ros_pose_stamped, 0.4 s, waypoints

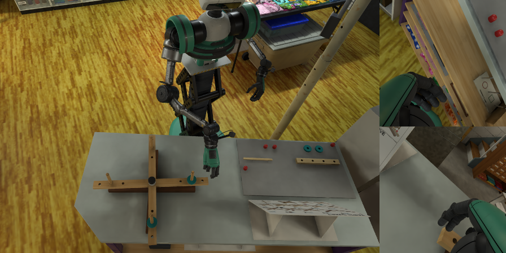R 591 -279 968, 0 1 -100, 94 -34 -1, 60, tips 15 9 125, 24 84 125, 6 84 126, -10 40 66, -21 39 60. L 237 214 947, 12 -90 -41, -59 -40 70, 52, tips 15 -13 124, 21 -80 125, 4 -81 125, -12 -80 121, -27 -83 110. Base. Camera 1004 -706 2077, -50 32 -80, 44 89 8
right_pose: {position: {x: 0.5911, y: -0.2789, z: 0.9684}, orientation: {x: -0.817, y: -0.576, z: 0.000, w: 0.004}}
right_gripper: {position: 0.0602}
right_thumb: {thumb_x: 0.0147, thumb_y: 0.0091, thumb_z: 0.1246}
right_index: {index_x: 0.0239, index_y: 0.0841, index_z: 0.1252}
right_middle: {middle_x: 0.0057, middle_y: 0.0845, middle_z: 0.1256}
right_ring: {ring_x: -0.0101, ring_y: 0.0401, ring_z: 0.0658}
right_little: {little_x: -0.0211, little_y: 0.0389, little_z: 0.0596}
left_pose: {position: {x: 0.2367, y: 0.2143, z: 0.9471}, orientation: {x: 0.809, y: -0.231, z: 0.216, w: 0.496}}
left_gripper: {position: 0.0524}
left_thumb: {thumb_x: 0.0153, thumb_y: -0.0133, thumb_z: 0.1241}
left_index: {index_x: 0.0207, index_y: -0.0805, index_z: 0.1250}
left_middle: {middle_x: 0.0037, middle_y: -0.0809, middle_z: 0.1250}
left_ring: {ring_x: -0.0123, ring_y: -0.0804, ring_z: 0.1213}
left_little: {little_x: -0.0272, little_y: -0.0831, little_z: 0.1097}
base: {forward: 0.0000, left: 0.0000, turn_left: 0.000}

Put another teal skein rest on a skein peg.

right_pose: {position: {x: 0.5932, y: -0.2757, z: 0.9681}, orientation: {x: -0.817, y: -0.576, z: 0.002, w: 0.003}}
right_gripper: {position: 0.0608}
right_thumb: {thumb_x: 0.0148, thumb_y: 0.0087, thumb_z: 0.1246}
right_index: {index_x: 0.0238, index_y: 0.0838, index_z: 0.1252}
right_middle: {middle_x: 0.0057, middle_y: 0.0847, middle_z: 0.1256}
right_ring: {ring_x: -0.0102, ring_y: 0.0401, ring_z: 0.0659}
right_little: {little_x: -0.0216, little_y: 0.0389, little_z: 0.0599}
left_pose: {position: {x: 0.2384, y: 0.2174, z: 0.9459}, orientation: {x: 0.808, y: -0.230, z: 0.216, w: 0.497}}
left_thumb: {thumb_x: 0.0150, thumb_y: -0.0127, thumb_z: 0.1241}
left_index: {index_x: 0.0207, index_y: -0.0803, index_z: 0.1250}
left_middle: {middle_x: 0.0037, middle_y: -0.0815, middle_z: 0.1250}
left_ring: {ring_x: -0.0122, ring_y: -0.0803, ring_z: 0.1215}
left_little: {little_x: -0.0275, little_y: -0.0825, little_z: 0.1095}
base: {forward: 0.0253, left: 0.0446, turn_left: 0.162}
